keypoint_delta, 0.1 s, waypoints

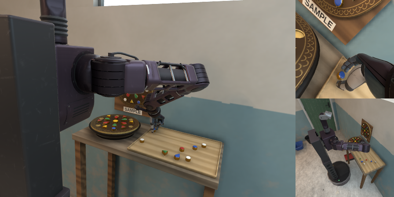R 63 401 905, 0 100 0, 43 0 90, 32, tips 12 17 105, 20 62 106, 6 61 105, -8 34 56, -18 33 50. Base. Camera 422, 2 25 97, 100 -7 0

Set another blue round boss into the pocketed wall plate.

R500499500502501504498501496t500503500i500496500m500497500r500500499l500500500 B500500500
